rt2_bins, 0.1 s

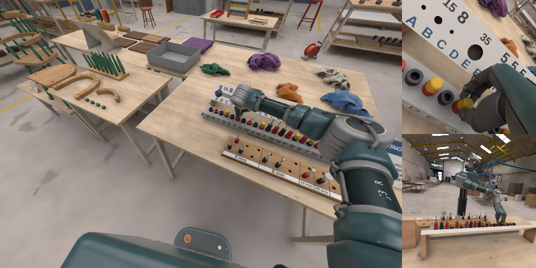R 687 -65 85, 0 -5 -100, 97 -26 1, 11, tips 15 33 124, 24 58 125, 5 59 126, -10 43 56, -22 42 51. Base. Camera 127 13 612, 60 13 -79, 22 -98 0

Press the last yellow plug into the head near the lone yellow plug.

0 128 128 126 128 128 128 254 128 128 128 128 128 128 128 128 128 128 128 128 128 128 128 128 128 128
